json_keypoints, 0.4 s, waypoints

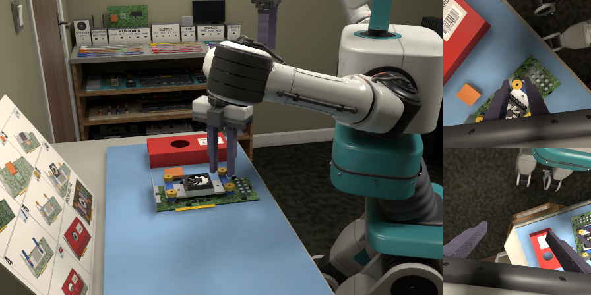R 339 -155 1126, 0 0 -100, 0 100 0, 128. L 383 147 907, 0 0 -100, -98 19 0, 32. Base. Camera 137 1061 1393, 24 -88 -41, -97 -26 0
{"right": {"points": [338.8, -155.0, 1246.2, 338.9, -229.0, 1126.2, 338.8, -81.0, 1126.2]}, "left": {"points": [382.7, 146.6, 1027.4, 356.9, 151.7, 907.5, 408.3, 141.9, 907.4]}, "base": [0.0, 0.0, 0.000]}

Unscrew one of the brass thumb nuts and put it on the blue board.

{"right": {"points": [338.9, -155.3, 1245.8, 338.9, -229.3, 1125.8, 338.9, -81.3, 1125.8]}, "left": {"points": [382.3, 146.1, 1026.8, 371.1, 157.8, 906.8, 393.6, 134.6, 906.8]}, "base": [-0.1, 0.0, 0.000]}
